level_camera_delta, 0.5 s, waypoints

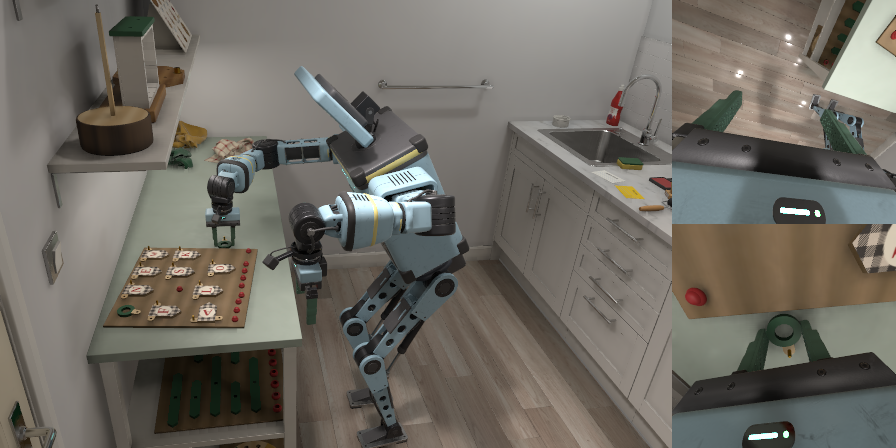R -348 962 1666, -1 100 1, -98 -1 -18, 46. L -43 764 1053, 0 100 0, -25 0 97, 110. Base. Camera 977, 2 47 88, 100 -4 0

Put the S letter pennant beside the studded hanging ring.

R500496500500499500513 L500500500
